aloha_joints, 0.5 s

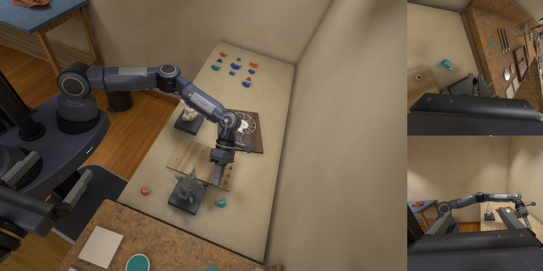R joints 45 22 45 94 49 90 74, 402 -122 440, -19 98 -7, 98 19 -2, 110. L joints 33 76 73 49 135 -68 -7, 693 164 155, 23 -70 -67, -31 -71 63, 11. Torso joints 583. Base. Camera 712 -205 875, -17 58 -79, 88 45 14
[0.573, 1.328, 1.271, 0.859, 2.351, -1.180, -0.123, 0.10, 0.784, 0.379, 0.785, 1.649, 0.851, 1.567, 1.287, 1.00, 0.583, 0.000, 0.000, 0.000]

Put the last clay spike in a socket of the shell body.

[0.585, 1.340, 1.274, 0.894, 2.358, -1.179, -0.123, 0.00, 0.785, 0.379, 0.785, 1.649, 0.851, 1.568, 1.287, 1.00, 0.583, 0.000, 0.000, 0.000]
